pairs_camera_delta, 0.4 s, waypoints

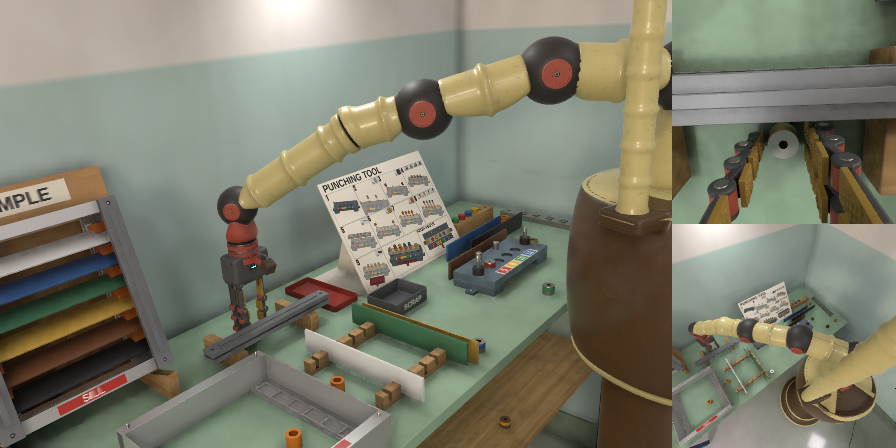R -178 226 1318, 7 94 32, -68 28 -68, 37. Base. Camera 1483, -7 -94 -33

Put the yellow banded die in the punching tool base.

position x=+0 y=+0 z=+0 grip=-37 | base forward=+0 left=+0 turn_left=+0.0
